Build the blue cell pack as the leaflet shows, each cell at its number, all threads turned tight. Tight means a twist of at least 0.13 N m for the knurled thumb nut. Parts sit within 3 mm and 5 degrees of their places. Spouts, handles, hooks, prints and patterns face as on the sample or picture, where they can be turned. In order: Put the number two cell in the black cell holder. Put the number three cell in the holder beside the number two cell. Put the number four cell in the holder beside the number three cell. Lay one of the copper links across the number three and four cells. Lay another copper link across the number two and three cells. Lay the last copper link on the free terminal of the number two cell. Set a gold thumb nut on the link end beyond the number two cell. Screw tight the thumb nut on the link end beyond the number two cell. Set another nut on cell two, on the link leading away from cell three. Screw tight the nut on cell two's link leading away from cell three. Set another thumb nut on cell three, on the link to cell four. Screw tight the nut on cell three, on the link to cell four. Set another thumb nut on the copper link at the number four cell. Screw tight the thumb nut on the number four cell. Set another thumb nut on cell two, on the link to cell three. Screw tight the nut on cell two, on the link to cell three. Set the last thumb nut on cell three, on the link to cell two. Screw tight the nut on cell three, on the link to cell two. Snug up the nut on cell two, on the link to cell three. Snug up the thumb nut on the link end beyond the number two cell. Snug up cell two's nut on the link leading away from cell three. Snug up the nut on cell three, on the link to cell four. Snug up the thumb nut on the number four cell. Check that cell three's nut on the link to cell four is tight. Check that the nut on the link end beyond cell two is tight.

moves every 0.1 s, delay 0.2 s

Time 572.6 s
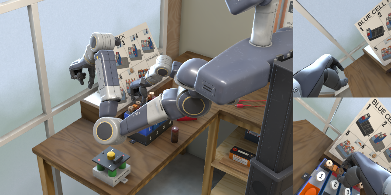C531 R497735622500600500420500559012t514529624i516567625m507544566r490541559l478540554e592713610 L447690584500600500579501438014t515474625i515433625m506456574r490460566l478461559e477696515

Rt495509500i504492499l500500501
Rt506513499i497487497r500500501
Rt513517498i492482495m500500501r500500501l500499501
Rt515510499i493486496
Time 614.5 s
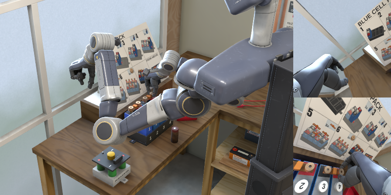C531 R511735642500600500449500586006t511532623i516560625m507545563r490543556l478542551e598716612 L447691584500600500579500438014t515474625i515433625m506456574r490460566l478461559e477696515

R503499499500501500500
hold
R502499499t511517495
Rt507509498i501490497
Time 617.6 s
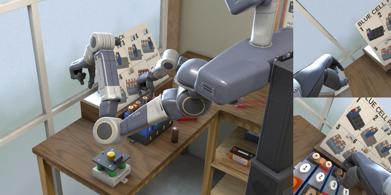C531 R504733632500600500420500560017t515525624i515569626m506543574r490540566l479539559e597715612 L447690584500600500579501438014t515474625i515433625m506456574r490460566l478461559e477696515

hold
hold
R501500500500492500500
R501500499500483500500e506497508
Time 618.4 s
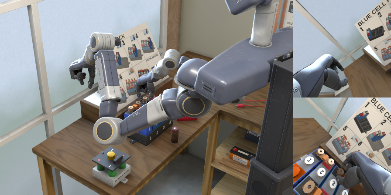C531 R504735632501600501409500541016t515525624i515569626m506543574r490540566l479539559e599714614 L447690584500600500579501438014t515474625i515433625m506456574r490460566l478461559e477696515

R501499500500489500500t500500499
R501499500500496501500
Rt500501500
hold
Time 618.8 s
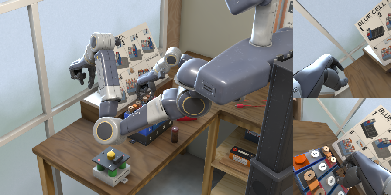C531 R504735632500600500402500521017t515524624i515569626m506543574r490540566l479539559e600713616 L447690584500600500579501438014t515474625i515433625m506456574r490460566l478461559e477696515

Rt500503501i500495500
Rt500505500i500494500
Rt500506500i500494500
Rt499506500i500493500
Rt500505500i501493500
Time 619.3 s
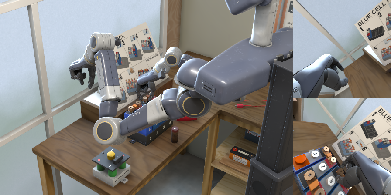C531 R504735632500600500402500520013t515527625i515566626m506543574r490540566l479539559e601714616 L447690584500600500579501438014t515474625i515433625m506456574r490460566l478461559e477696515

Rt500504499i500495499
Rt501511496i501489496m500500498r500500499l500500499
Rt502517494i503483493m500500497r500500497l500500497
Rt502520493i503481492
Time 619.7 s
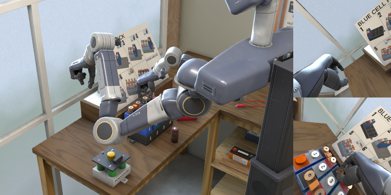C531 R504735632500600500402500520008t515530625i515562627m506543574r490540566l479539559e601714616 L447690584500600500579501438014t515474625i515433625m506456574r490460566l478461559e477696515

Rt502520493i503481493m500500497r500500497
Rm500500497r500500497l501501498
Rm500500497l501501498
Rt503519494m500500497r500500497l501501498
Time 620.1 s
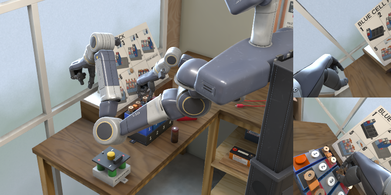C531 R504735632500600500402500520006t515531624i515561625m506544572r490540563l479539557e601714616 L447690584500600500579501438014t515474625i515433625m506456574r490460566l478461559e477696515

Rm500500497r500500497l500500498
hold
Rm500500497r500501497l500500498
hold
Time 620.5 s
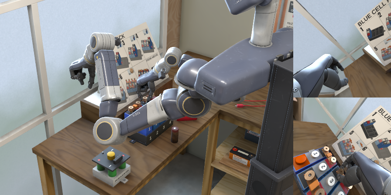C531 R504735632500600500402500520006t515531624i515561626m506544567r490540559l479540554e601714616 L447690584500600500579501438014t515474625i515433625m506456574r490460566l478461559e477696515

Rm500500497l500501498
hold
Rm500501498r500501499
hold
R502498500500504500500
R502498500500512500500
R502499500500518500500
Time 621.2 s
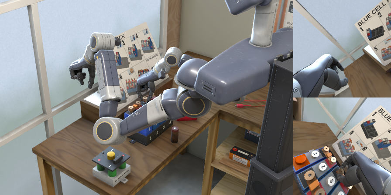C531 R504735632500600500402500520007t515531624i515561626m506545563r490542556l478541551e601714616 L447690584500600500579501438014t515474625i515433625m506456574r490460566l478461559e477696515

R502499501500520500500
R502498501500520500500
R502499501500519500500
R502499500500519500500
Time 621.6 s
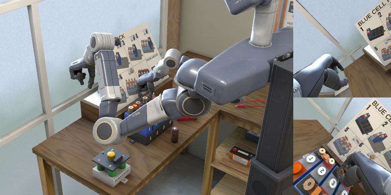C531 R504735632500600500409500542007t514531624i515561626m506545563r490542556l478541551e600715614 L447690584500600500579501438014t515474625i515433625m506456574r490460566l478461559e477696515

R502499499501519499500t505520493r499501499l500501500
R501499499501519499500
R501499499500520500500
R502498499500520500500
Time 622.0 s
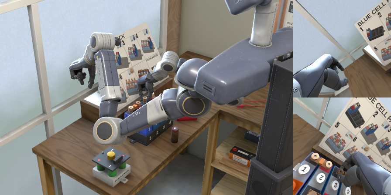C531 R504735633500600500423500563006t513532624i515561625m506545563r490542556l478541551e596715611 L447690584500600500579501438014t515474625i515433625m506456574r490460566l478461559e477696515

R502499499500519500500t508519494e488493499
R502499499500515500500
Rt511519494
hold
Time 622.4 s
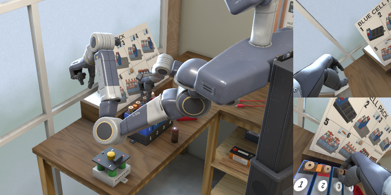C531 R504735633500600500447500585006t510532624i515561625m506545563r490543556l478542551e592714610 L447690584500600500579500438014t515474625i515433625m506456574r490460566l478461559e477696515

hold
Rt506510498i501491497
Rt499500500i500499500
Rt500499500i500501500
Rt500497500i499503500
Rt501496500i500503500
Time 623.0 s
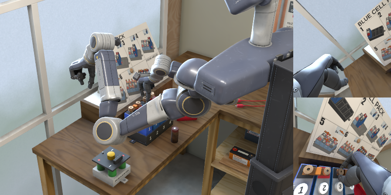C531 R504735632500600500452500588007t509531624i515562626m506545563r490543556l478542551e591713609 L447690584500600500579501438014t515474625i515433625m506456574r490460566l478461559e477696515

Rt502494500i500506499m500500502r500499502l500499501
Rt503495500i500506499m500500504r500498506l501498505
Rt504497500i500504499m500500505r500499504l500499503
R501499500i500501500m500500506r501497504l501498505
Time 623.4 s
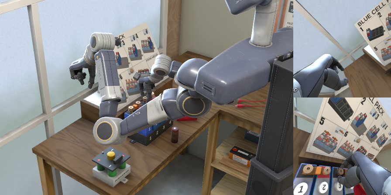C531 R504735632500600500452500588015t510526624i515567625m506545564r490542557l478542552e591713609 L448690584500600500579501438014t515474625i515433625m506456574r490460566l478461559e477696515

Rt503500500m500499504r500499505l501499504
Rm500500504
hold
R502497500m500500502r500500502l500500501
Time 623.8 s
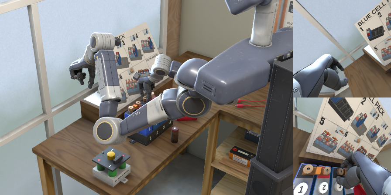C531 R504735632500600500452500588017t514525624i515570625m506544570r490539563l479539558e590713610 L447690584500600500579501438014t515474625i515433625m506456574r490460566l478461559e477696515

R502494500m500500502l500500501
R500491498r500500501
R497489494500498500500m500500502
R491490487500493500500
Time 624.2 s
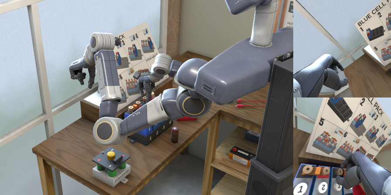C531 R504734632500600500452500588017t515525624i515569625m506544572r490540566l479539559e590712610 L447690584500600500579501438014t515474625i515433625m506456574r490460566l478461559e477696515

R486493479500487500500
R482497474500483500500
R481498472500481501500
R481500474500481501500
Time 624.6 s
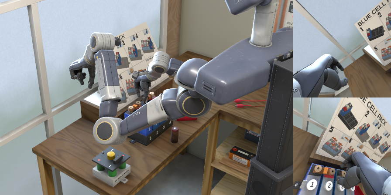C531 R500731627501600500444500583017t515525624i515569625m506544574r490540566l479539559e587711610 L447690584500600500579501438014t515474625i515433625m506456574r490460566l478461559e477696515

R482501475500483501500
R487504481500488500500
R494509488499494500500
R499510495
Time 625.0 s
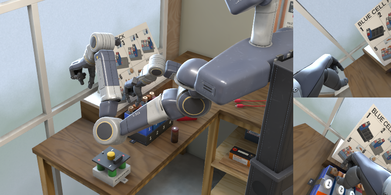C531 R490731615500600500422500562017t515525624i515569625m506544574r490540566l479539559e584709608 L447690584500600500579501438014t515474625i515433625m506456574r490460566l478461559e477696515

R501508499500499501500
R501505500
hold
hold
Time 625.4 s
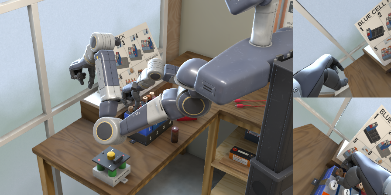C531 R489735613500600500419500559017t515525624i515569625m506544574r490540566l479539559e584710607 L447690584500600500579501438014t515474625i515433625m506456574r490460566l478461559e477696515

hold
R502499500500492500500
R501499500500484500500
R501499500500481500500
R502499499500481500500
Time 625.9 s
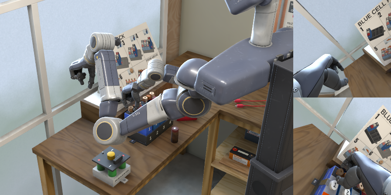C531 R489735612500600500417500556017t515525624i515569625m506544574r490540566l479539559e585710607 L447690584500600500579501438014t515474625i515433625m506456574r490460566l478461559e477696515

R502499499500481500500e506497510
R501499500500482501500
R501499500500489501500
hold
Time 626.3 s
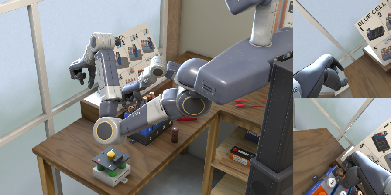C531 R489735612500600500405500530017t515525624i515569625m506544574r490540566l479539559e588710610 L447690584500600500579501438014t515474625i515433625m506456574r490460566l478461559e477696515

hold
Rt500503500i500497500
Rt500504500i500496500
hold
Rt500503500i500496500
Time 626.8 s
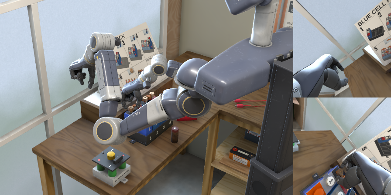C531 R489735612500600500402500520017t515525624i515569625m506544574r490540566l479539559e588710612 L447690584500600500579501438014t515474625i515433625m506456574r490460566l478461559e477696515

Rt500503500i500496500
Rt500503500i500496500
Rt500499500i500496500
Rt500501500i500499500
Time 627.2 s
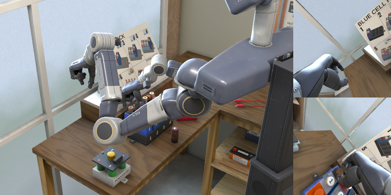C531 R489735612500600500402500520010t515529624i516564625m506544574r490540566l479539559e589710611 L447690584500600500579501438014t515474625i515433625m506456574r490460566l478461559e477696515

Rt501507498i501493498m500499499r500501499l500500499
Rt501515496i502486495m500500497r500500497l501500497
Rt502518494i503483493
Rm500500497r500500497
Rt502517495i502483494m500500497r500500497l501500498
Rm500500497l500500498
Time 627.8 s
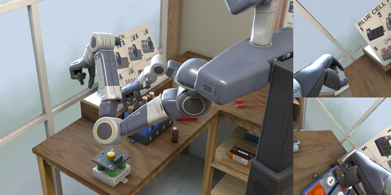C531 R489735612500600500402500520007t515531624i516561625m506544572r490540564l479539557e588710611 L447690584500600500579501438014t515474625i515433625m506456574r490460566l478461559e477696515

Rm500500497r500500497l500500498
R502499500500501500500i503484494m500500497r500500497l500500498
R502499500500508500500
R502499500500515500500t503517495m500500497r500501497l500501498
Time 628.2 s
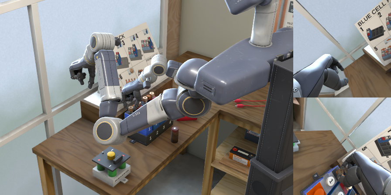C531 R489735612500600500402500520007t514531624i515561625m507544568r490540560l479539555e588710611 L447690584500600500579501438014t515474625i515433625m506456574r490460566l478461559e477696515

R502499500500519500500
R502499500500520500500t505517495m500500497l500501498
R502499500500520500500
R502499500500519500500m500501498r500501499l500501499
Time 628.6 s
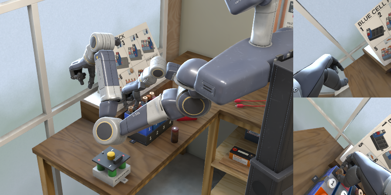C531 R489735612500600500409500541007t513531624i516561625m507544565r490541557l478540552e587710610 L447690584500600500579501438014t515474625i515433625m506456574r490460566l478461559e477696515

R501499499500519500500
R501499499500519500500t506512497i501490497r500502499
R501499499500519500500
R501499499500519500500t506513496i501489496
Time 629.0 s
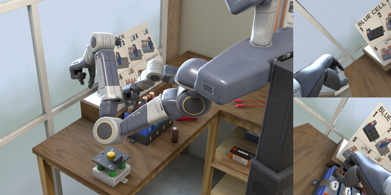C531 R489735613500600500422500563007t513531624i516561625m507545563r490541556l478541551e584710606 L448690584500600500579501438014t515474625i515433625m506456574r490460566l478461559e477696515

R502499500500520500500t506515495i501486495r499501500
R502499500500518500500t506517495i502485495
R502499500500511500500i502484495
Rt508517495
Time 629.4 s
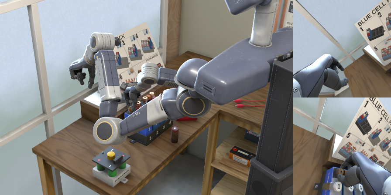C531 R489735612500600500447500585007t513531624i516561625m507545563r490543556l478541551e579708603 L447690584500600500579501438014t515474625i515433625m506456574r490460566l478461559e477696515

Rt509517494
hold
Rt507513496i501488496
Rt502505499i500496499
Rt500499500i500501500
Rt500498500i500502500
R502500500500501500500t501497500i500503500
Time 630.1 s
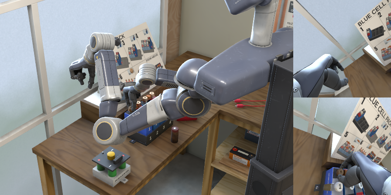C531 R489735612500600500452500588007t511531624i516561625m507545562r490543556l478542551e577707601 L447690584500600500579501438014t515474625i515433625m506456574r490460566l478461559e477696515

Rt501496500i500504500
R501499499t502490500i500512500m500499505r500498503l500499501
Ri499510500m500498507r501497504l501498505
Rt502494501m500499508r500498507l500499504
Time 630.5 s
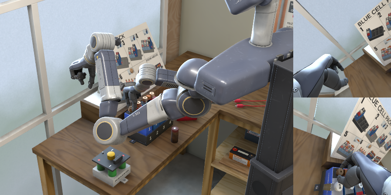C531 R489735613500600500453500588013t512527624i516565625m507545563r490543556l478541551e577707601 L448690584500600500579501438014t515474625i515433625m506456574r490460566l478461559e477696515

Rt501497501m500500506r500499505l501499503
Rt502498501m500500505l500500502
Rt501498500r500500502
Rr500500502l500500502
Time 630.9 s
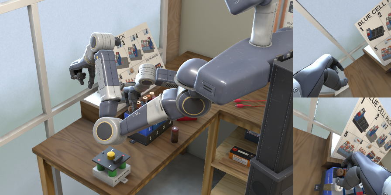C531 R489735612500600500453500588024t514520625i515574625m507544571r490540563l478540556e577707601 L447690584500600500579501438014t515474625i515433625m506456574r490460566l478461559e477696515

R501497500t500500499r500500502
R501493500t500501500r500500502l501500502
R501489500
R502485499
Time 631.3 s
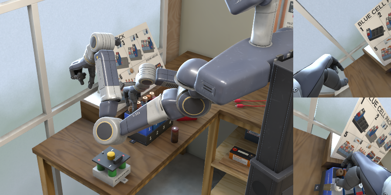C531 R489735612500600500453500588025t515519624i515575625m507543574r490540565l478540558e577707601 L447690584500600500579501438014t515474625i515433625m506456574r490460566l478461559e477696515

R504478499l500500501e495491506
R507471498
R517465495
R527463491500500499500
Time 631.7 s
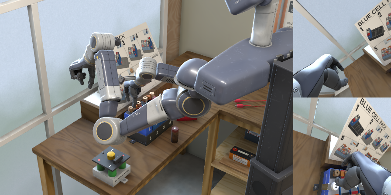C531 R489727612500600500453500588025t515520625i515575625m507543574r490540566l479540559e575705602 L447690584500600500579501438014t515474625i515433625m506456574r490460566l478461559e477696515

R532469490
R531478491
R524487493
R516492496
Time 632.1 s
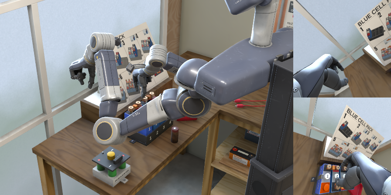C531 R500713609500600500452500588025t515520625i515575625m507543574r490540566l478540559e576704605 L447690584500600500579501438014t515474625i515433625m506456574r490460566l478461559e477696515

R508496498
hold
hold
R502500500501500500500
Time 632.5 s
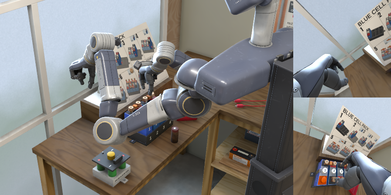C531 R505710607500600500453500588025t515520625i515575625m507543574r490540566l478540559e578705605 L447690584500600500579501438014t515474625i515433625m506456574r490460566l478461559e477696515

hold
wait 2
R501499499
hold
hold
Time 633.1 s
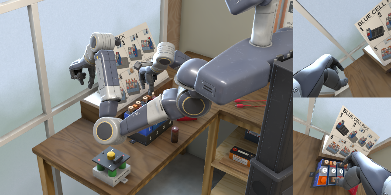C531 R506710607500600501453500588025t515520625i515575625m507543574r490540566l478540559e578705605 L447690584500600500579501438014t515474625i515433625m506456574r490460566l478461559e477696515

hold
hold
hold
hold
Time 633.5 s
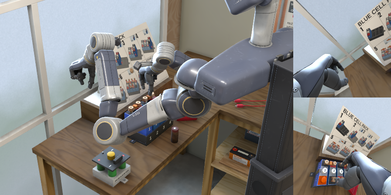C531 R505710607500600501453500588025t515520625i515575625m507543574r490540566l478540559e577705605 L447690584500600500579501438014t515474625i515433625m506456574r490460566l478461559e477696515

hold
hold
hold
hold
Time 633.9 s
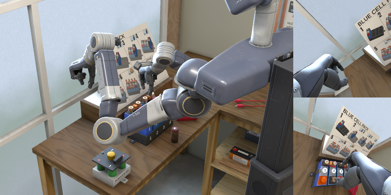C531 R505710607500600501453500588025t515520625i515575625m507543574r490540566l478540559e577705605 L447690584500600500579501438014t515474625i515433625m506456574r490460566l478461559e477696515

done
